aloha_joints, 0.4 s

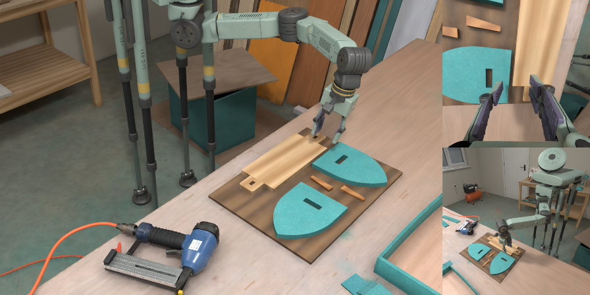R joints -50 98 87 67 76 103 49, 797 157 98, -16 -7 -99, -91 -37 17, 51. Torso joints 606. Base. Camera 1633 -674 884, -70 40 -59, 50 87 0
[-0.867, 1.718, 1.523, 1.161, 1.334, 1.799, 0.863, 0.42, 0.606, 0.000, 0.000, 0.000]

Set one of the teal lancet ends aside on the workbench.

[-0.796, 1.702, 1.557, 0.997, 1.379, 1.807, 1.054, 0.42, 0.607, 0.000, 0.000, 0.000]
